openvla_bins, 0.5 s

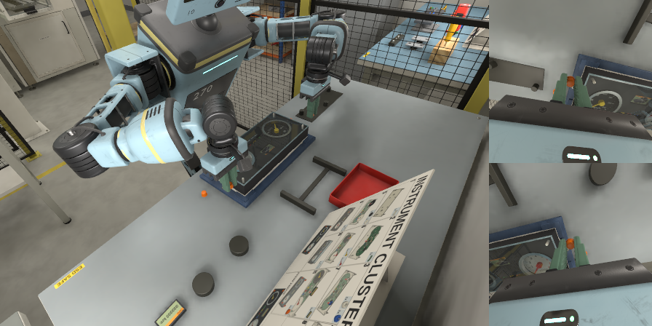R -38 54 690, 7 71 70, -66 56 -51, 15. L 229 -172 901, 6 72 69, -64 55 -53, 15. Base. Camera 596, -6 -72 -69

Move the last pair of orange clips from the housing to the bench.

123 176 159 128 128 128 0 142 160 174 128 128 128 0 128 128 128
